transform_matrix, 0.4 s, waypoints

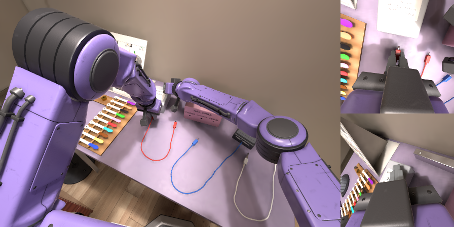R 707 151 81, 59 59 -55, 47 -81 -35, 0. L 552 178 42, 26 -2 -97, -9 -100 0, 12. Base. Camera 123 13 605, 62 12 -77, 19 -98 0
right matrix: 0.649 0.475 0.595 0.707 0.051 -0.807 0.589 0.151 0.759 -0.352 -0.547 0.081; gripper: 0.000
left matrix: 0.963 -0.085 0.258 0.552 -0.083 -0.996 -0.019 0.178 0.258 -0.003 -0.966 0.042; gripper: 0.012
base: 0.000 0.000 0.000

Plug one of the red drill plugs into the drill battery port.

right matrix: 0.659 0.470 0.587 0.707 0.055 -0.809 0.585 0.151 0.750 -0.353 -0.559 0.071
left matrix: 0.961 -0.094 0.259 0.560 -0.091 -0.996 -0.023 0.177 0.260 -0.001 -0.966 0.041; gripper: 0.000
